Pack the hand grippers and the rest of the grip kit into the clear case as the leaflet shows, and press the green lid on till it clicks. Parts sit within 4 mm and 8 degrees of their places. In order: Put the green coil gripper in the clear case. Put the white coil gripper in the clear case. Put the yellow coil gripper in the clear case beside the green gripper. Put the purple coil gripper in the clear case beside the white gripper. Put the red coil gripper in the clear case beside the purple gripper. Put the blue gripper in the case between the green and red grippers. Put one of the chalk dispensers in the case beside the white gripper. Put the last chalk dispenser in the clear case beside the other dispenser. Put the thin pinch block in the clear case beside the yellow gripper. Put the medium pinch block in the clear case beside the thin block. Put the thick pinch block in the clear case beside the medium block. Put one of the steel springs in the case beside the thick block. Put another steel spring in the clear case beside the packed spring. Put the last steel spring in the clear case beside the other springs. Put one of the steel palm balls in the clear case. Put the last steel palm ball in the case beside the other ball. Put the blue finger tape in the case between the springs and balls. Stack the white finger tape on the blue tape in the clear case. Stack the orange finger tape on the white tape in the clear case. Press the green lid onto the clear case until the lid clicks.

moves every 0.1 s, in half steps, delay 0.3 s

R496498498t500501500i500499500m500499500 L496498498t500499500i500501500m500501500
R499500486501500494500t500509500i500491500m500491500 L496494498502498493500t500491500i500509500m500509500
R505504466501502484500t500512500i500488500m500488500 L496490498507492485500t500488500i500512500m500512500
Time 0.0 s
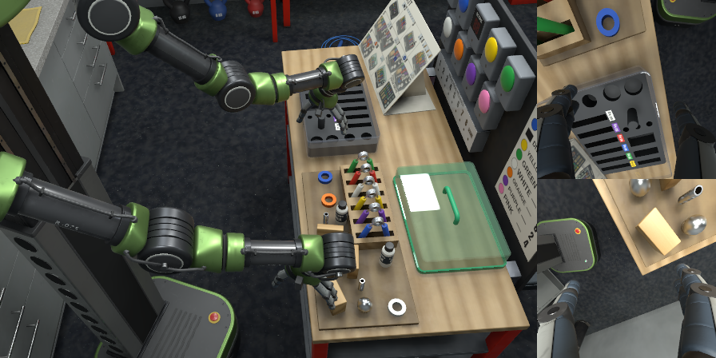C552 R511775376499600500594501467126t500425646i512574647m488574647e445693364 L530775521500600500406500533126t500575645i512426647m488426647e467702484

R507506432499504468500t500511500i500489500m500489500 L493480498510484470500t500489500i500511500m500511500
R504504400497504452500t500510499i500490499m500490499 L491470494515474457500t500489500i500511500m500511500
R493494373494506438500t500511500i500489500m500489500 L488462491515464447500t500489500i500511500m500511500
R478482362489508428500t500511500i500489500m500489500 L488456487510458440500t500489500i500511500m500511500
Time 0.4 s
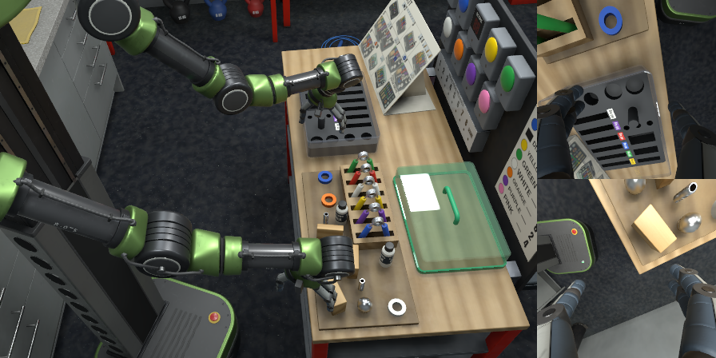C552 R512776372507600500594494466109t500436646i512562647m488562647e440698362 L531774521507600503405506530110t500564646i512437647m488437647e463706483

R455468364485510426500t500512500i500488500m500488500 L488456487505454436500t500489500i500511500m500511500
R427456377481508430500t500511500i500489500m500489500 L488460484498454434500t500489500i500511500m500511500
R400450398480506443500t500511500i500489500m500489500 L490462483493452433500t500489500i500511500m500511500
R374454424480506460500t500511500i500488500m500488500 L490464480486452433500t500489500i500512500m500512500
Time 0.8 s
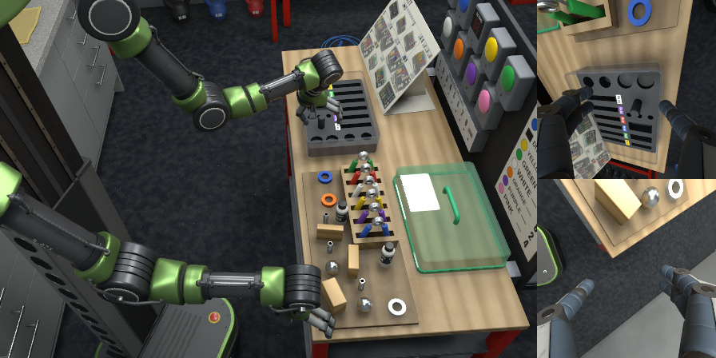C552 R511774350543590495583458463084t500449646i512550647m488550647e415714355 L530767520537592515407536509085t500552646i512450647m488450647e446715477

R358466446483504477500t500512500i500488500m500488500 L491464477480454433500t500489500i500512500m500512500
R347478468487504492500t500512500i500488500m500488500 L490466473474456435500t500488500i500512500m500512500
R344490484491502504500t500505499i500496499m500496499 L489468471465460436500t500488500i500512500m500512500
R342496498494502512500t500502500i500498500m500498500 L489470468459462438500t500487500i500513500m500513500
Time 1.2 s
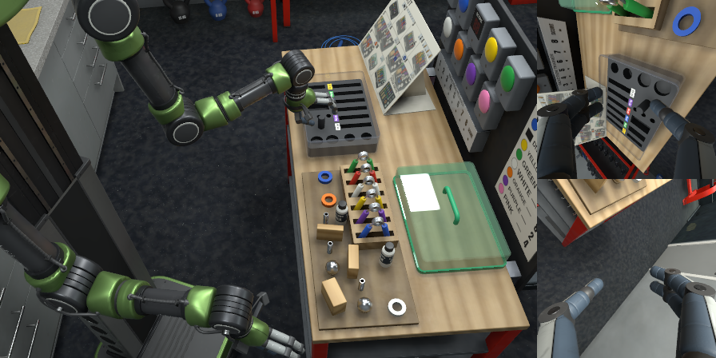C552 R493766335565575484567434466057t500462646i512536647m488536647e384722357 L529761517564573524429568483058t500539646i512463647m488463647e429720470

R340500506497502517500t500505499i500496499m500496499 L489474466452464441500i500509500m500509500
R342502515499502518500t500513497i500490498m500490498 L490476463447466445500t500493498i500505499m500505499
R342504522501502522500t500502500i500498500m500498500 L488478460440468450500t500497500i500503500m500503500
R343504526501500522500t500507498i500494499m500494499 L488480457437470455500t500494498i500505499m500505499
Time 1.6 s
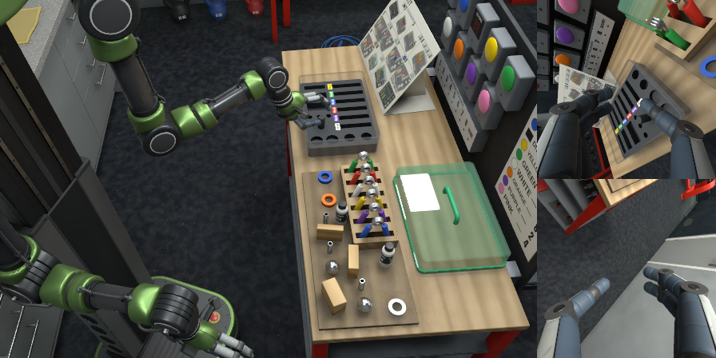C552 R466765333562576481570436469045t500469645i512531646m488531646e362720364 L528755512580553527463580453030t500524646i512477647m488477647e415722464

R344504531504500522500t500495501i500503501m500503501 L488484454433470463500t500487496i500510497m500510497
R346504537504500522500t500496501 L489486451427472469500t500499500i500502500m500502500
R348502543507500522500 L489490448426472477500t500495499i500505499m500505499
R352502545507502522500 L488494444425472486500t500506503i500497502m500497502
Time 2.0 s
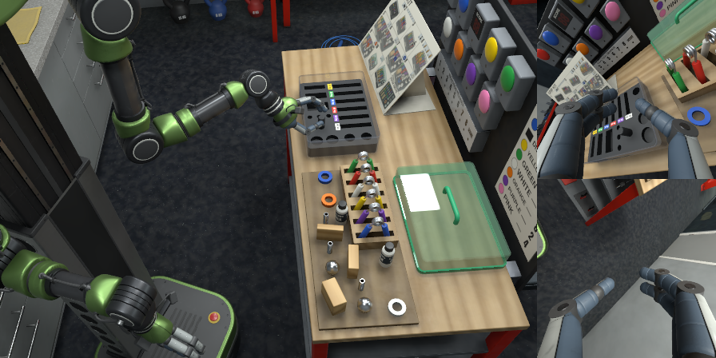C552 R440766338552583481577445468032t500476644i512525646m488525646e343715371 L527752505588540527495563422018t500517644i512482646m488482646e406721458

R365500543507502522500 L490498443429472495500
R386500537504500519500 L491502444436474505500i500497501m500497501
R408500531505500516500 L493504453450478510500
R423500527505500514500 L495506464467486512500t500501500
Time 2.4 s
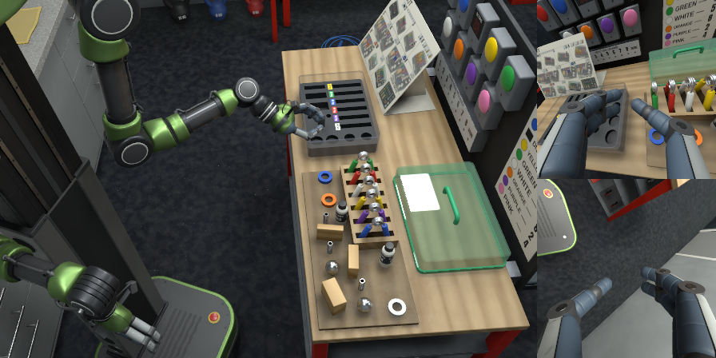C552 R414766345541590484583456465040t500471645i512528646m488528646e326704379 L525751496587543524515525404017t500517645i512483646m488483646e400720455

R441500521506500511500 L498506477483492510500
R463500515 L499504488492496506500
hold
hold
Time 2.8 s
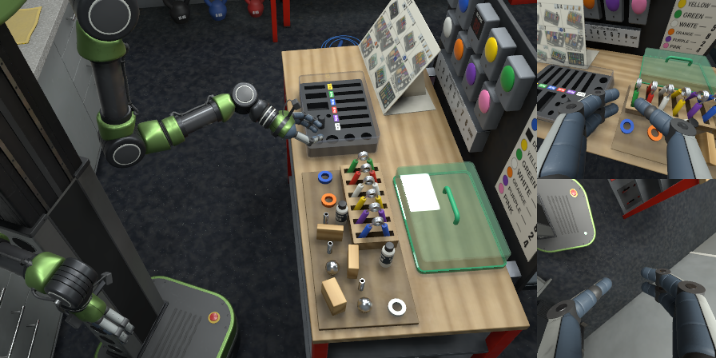C552 R400766350533593487586464465040t500471645i512528646m488528646e318696383 L524752489582553522524503403020t500520646i512482647m488482647e397720455

hold
hold
L500500500 B502508494
B505521483
B508535472
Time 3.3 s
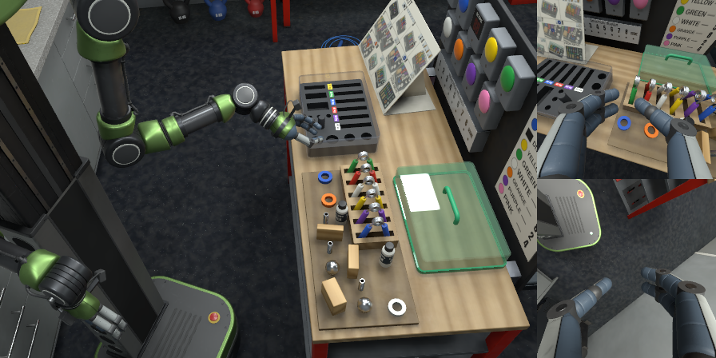C552 R398766351532594487587466464040t500471645i512528646m488528646e317695384 L524752489581554522525502403021t500520646i512482647m488482647e397720455

B510543466
B510543466
R505498506498500501500 B508535472
B505520483
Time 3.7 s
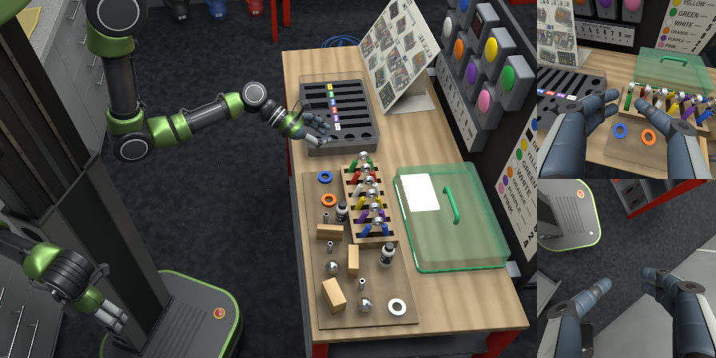C552 R400766359531594485584465458040t500471645i512528646m488528646e321695398 L535752488583554516518502402021t500520646i512482647m488482647e407720464

hold
hold
hold
hold
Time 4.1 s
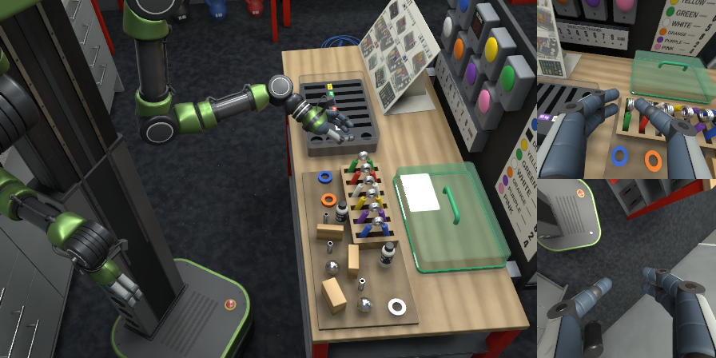C552 R404766370529594482582466454040t500471645i512528646m488528646e327695412 L547753490583555511512501401021t500520646i512482647m488482647e415720471

hold
hold
hold
hold
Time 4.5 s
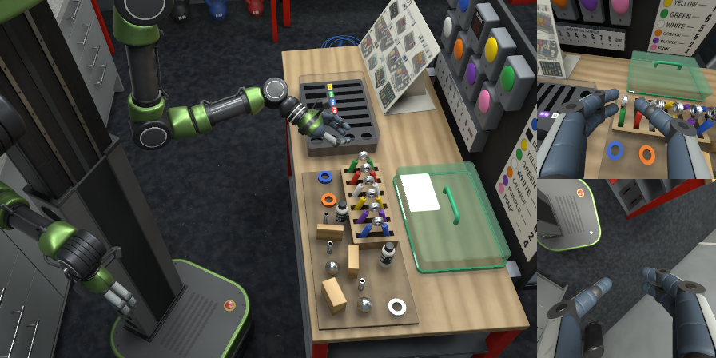C552 R402766366530594483582466454040t500471645i512528646m488528646e325695410 L544752487583554512512502401021t500520646i512482647m488482647e415720471

hold
hold
R498504497 L498502497
R500516500e500518500 L500516500e500518500
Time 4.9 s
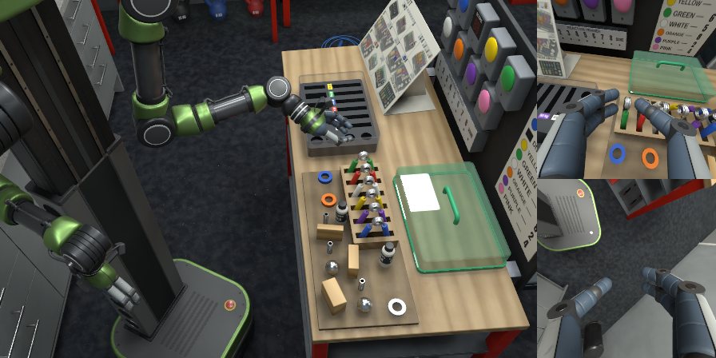C552 R403766368530594483582466454040t500471645i512528646m488528646e326695410 L545753489583555511512502401021t500520646i512482647m488482647e415720471

R501534502e500536500 L501536502e500536500
R501552502e500552500 L501554502e500550500
R500562500e500556500 L500562500e500554500
R499564498e502556499 L500564500e500554500
